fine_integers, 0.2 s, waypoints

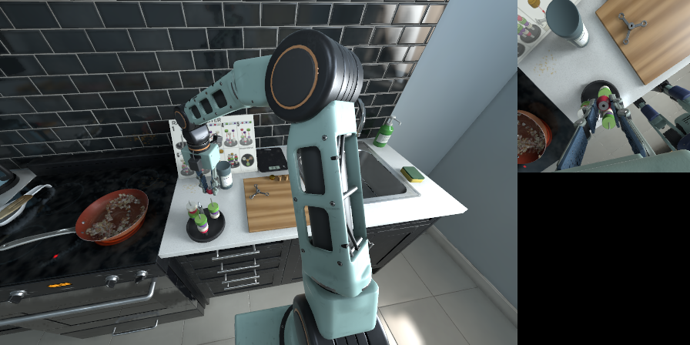R 478 234 183, 1 1 -100, -39 -92 -1, 27. Base. Camera 3 123 670, 74 -11 -67, -14 -99 0
47806,23369,18344,-30695,6190,-66,2731,0,0,0

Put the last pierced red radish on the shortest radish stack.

47227,23552,17494,-30704,6183,-71,2387,-7,-6,0
